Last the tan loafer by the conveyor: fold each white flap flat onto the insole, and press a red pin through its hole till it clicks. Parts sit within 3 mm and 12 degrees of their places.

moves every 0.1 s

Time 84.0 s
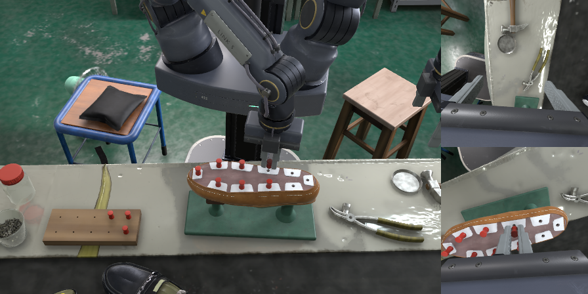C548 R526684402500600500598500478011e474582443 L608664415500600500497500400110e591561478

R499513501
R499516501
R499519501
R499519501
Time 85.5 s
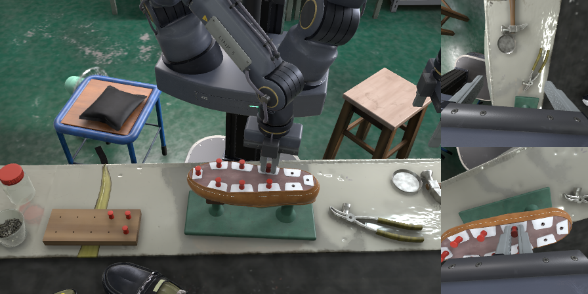C548 R526687402500600500598500478011e475583442 L608664415500600500497500400110e591561478

hold
hold
hold
hold
hold
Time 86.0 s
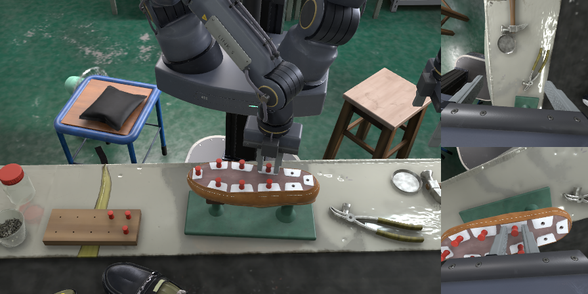C548 R526686402500600500598500478025e475583442 L608664415500600500497500400110e591561478

R500496501
R500489501
R497481501
R491476501
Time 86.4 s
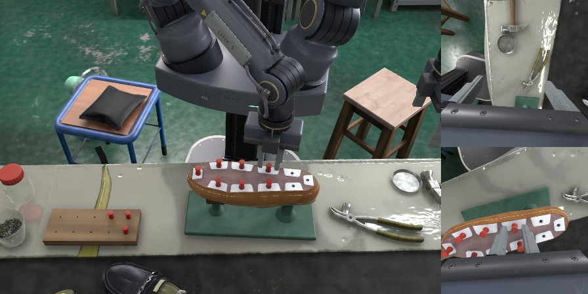C548 R526682402500600500598500478025e474581443 L608664415500600500497500400110e591561478

R478479499
R463488498
R450496496
R444499496e464495508
